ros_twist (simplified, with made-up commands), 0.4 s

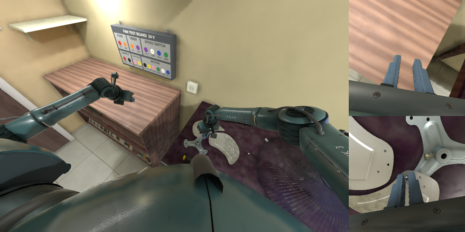R 522 -91 774, 0 0 -100, -44 90 0, 8. L 552 359 961, 61 0 -79, 0 -100 0, 23. Base. Head 11 49. Camera 106 16 1396, 65 13 -75, 20 -98 0

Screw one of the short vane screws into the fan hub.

right_twist: {linear: {x: 0.003, y: 0.004, z: -0.008}, angular: {x: 0.00, y: 0.00, z: 0.00}}
right_gripper: {position: 0.005}
left_twist: {linear: {x: 0.000, y: 0.000, z: 0.000}, angular: {x: 0.00, y: 0.00, z: 0.00}}
left_gripper: {position: 0.023}
cmd_vel: {linear: {x: 0.000, y: 0.000}, angular: {z: 0.000}}
head: {pan: 0.00, tilt: 0.00}
